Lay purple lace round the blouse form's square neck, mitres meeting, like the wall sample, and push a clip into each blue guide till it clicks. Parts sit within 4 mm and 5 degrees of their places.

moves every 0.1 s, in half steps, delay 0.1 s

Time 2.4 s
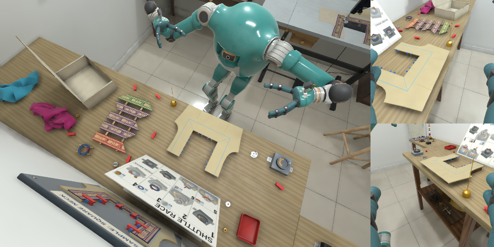C566 R490660446551517416414500448126t500425646i512574647m488574647e482715525 L594648343405530509512507599126t500575645i512426647m488426647e695677375

hold
R500494500e499492510 L500496500
R501482502e500472526 L501484502e490502492
R501468502498500501500e501452535 L501468502498500501500e484498486
R500456500e500440533 L501454502e484484486
R501446502e497434525 L501446502e486470485
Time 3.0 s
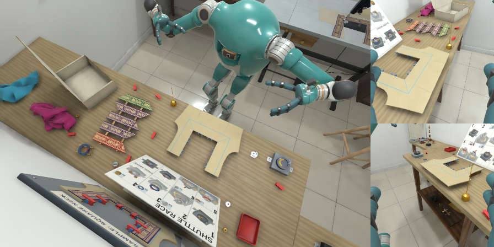C566 R490655446551517416414499448126t500425646i512574647m488574647e482709529 L594643343405530509512508599126t500575645i512426647m488426647e693677373

R501446502e498436520 L501446502500500500500e488464489
R500454500498500501500e503444517 L502454499e494466494
R501458502e506450513 L503458501e496466498
R501458502e506450510 L501458502498500501500e497466499
R500458500e508450509 L501458502e498464501
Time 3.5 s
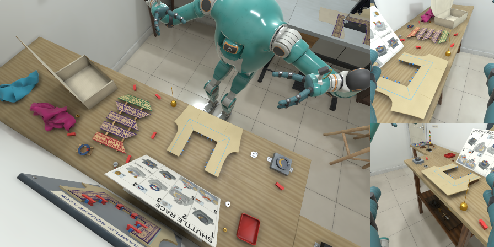C566 R490641447551516416415498448126t500425646i512574647m488574647e482693535 L595629344405529509512508599126t500575645i512426647m488426647e690668370

R500458500e509448511 L501458502e498462501
R500462500e512450511 L500462500e499462503
R500462500e512448511 L500462500e499460503
R500464500e513448513 L499462498e498460501
R499474498e517454513 L498474497502500499500e498466504
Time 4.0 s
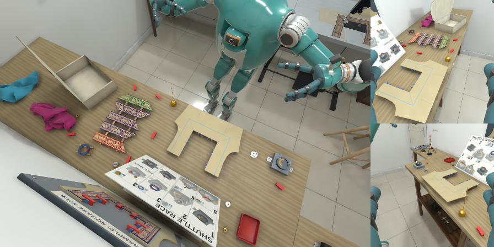C566 R490629447551516416415498448126t500425646i512574647m488574647e484679537 L595617344405529509512509599126t500575645i512426647m488426647e689657371

R497490495503502498500e519466512 L495492496503500498500e497478507
R495504496e513482509 L494504494502500496500e497492502
R496510498 L497508495
hold
hold
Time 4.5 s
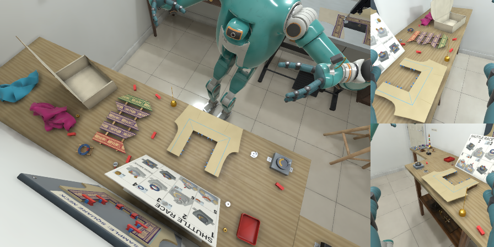C566 R489629446551517416414500449126t500425646i512574647m488574647e488672540 L594617343405531510512507599126t500575645i512426647m488426647e689652371

hold
hold
B504497503
B509492508
B514487513
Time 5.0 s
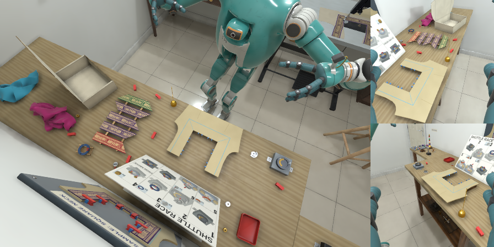C566 R489628445551517416415499448126t500425646i512574647m488574647e487672539 L594616343405530509511507599126t500575645i512426647m488426647e688652371

B520482517
B525478520
B529475524
B533472528
B536469531
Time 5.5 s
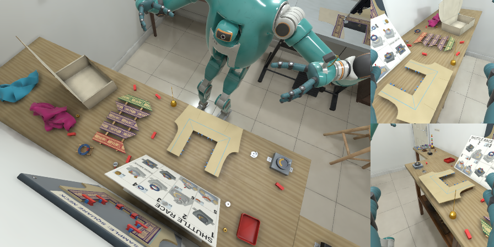C566 R474628436557517420419500442126t500425646i512574647m488574647e468671531 L587616341405530502504507600126t500575645i512426647m488426647e680652376

B538467532
B540465534
B542465535
B542465535
B541465535
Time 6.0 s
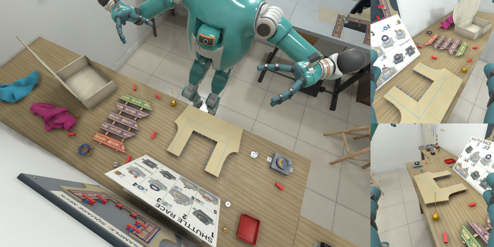C566 R452628417567517428427500432126t500425646i512574647m488574647e434671511 L575616338405530489491507599126t500575645i512426647m488426647e664652384

B540466534
B538468532
B535470529
B531473526
B527476523
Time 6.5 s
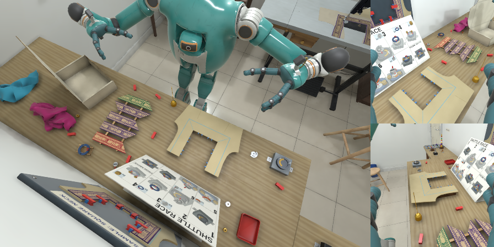C566 R433628397575517437436500423126t500425646i512574647m488574647e403671487 L565616333407530478479507598126t500575645i512426647m488426647e647652390

B523480520
B518484516
B512489511
B507494506
hold
